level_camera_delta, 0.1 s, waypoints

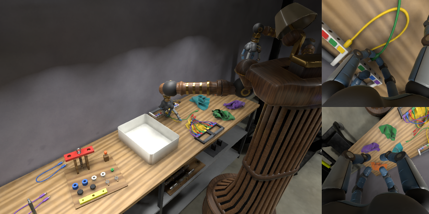R 783 644 1758, 0 100 0, -79 0 62, 44, tips 0 -32 178, 31 0 179, 0 31 178, -32 0 179. L 125 1145 1643, 10 99 11, 75 0 -66, 163, tips 0 148 155, 13 1 178, 0 -34 132, -15 0 179. Base. Camera 1170, 3 54 84, 100 -5 0

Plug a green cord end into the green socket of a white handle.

R500500500500501500501t500500500i500500500m500500500r500500500 L500487501500499500501t500500500i484500490m500501500r517500490 B500500499
